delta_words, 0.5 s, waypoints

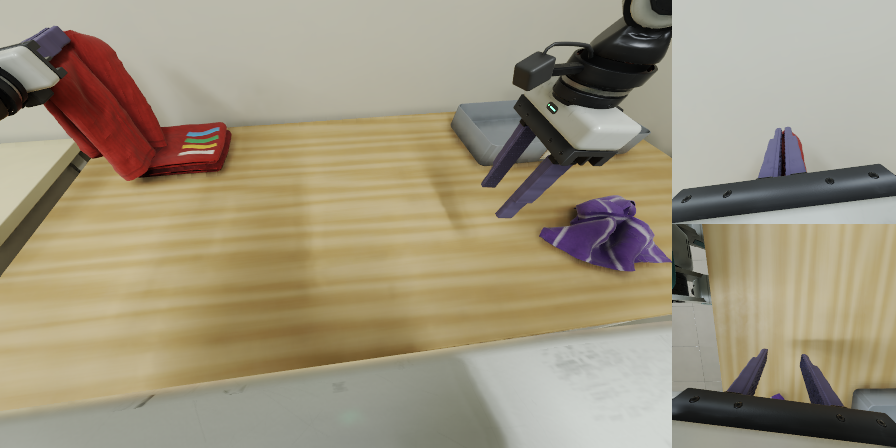R 282 292 270, 0 100 0, 3 0 100, 60. L -526 144 534, -13 -5 99, 98 -15 12, 5. Base. Head -7 54. Camera 433, 0 81 58, 100 0 0

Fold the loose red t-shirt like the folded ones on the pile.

R right 0 L left 44 down 1 away 31 tipnear 1 ccw 1 tipleft 11 close 5 E501500
